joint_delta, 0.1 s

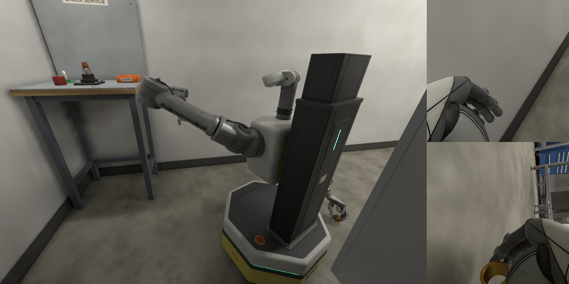R joints 6 67 -116 72 -74 36 -59, -176 -502 56, -43 55 -71, -79 -62 0, 33, tips 15 27 134, 25 75 135, 6 77 135, -11 44 63. L joints 114 74 -106 107 117 -41 -2, 656 227 643, -1 0 -100, -66 75 1, 67, tips 12 -9 134, 25 -92 135, 7 -93 136, -11 -92 132. Torso joints 213. Base. Camera -391 676 1022, 75 -50 -43, -55 -83 1

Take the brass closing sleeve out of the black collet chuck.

R521546484568466495530486t503536487i498481495m499480493r500500498
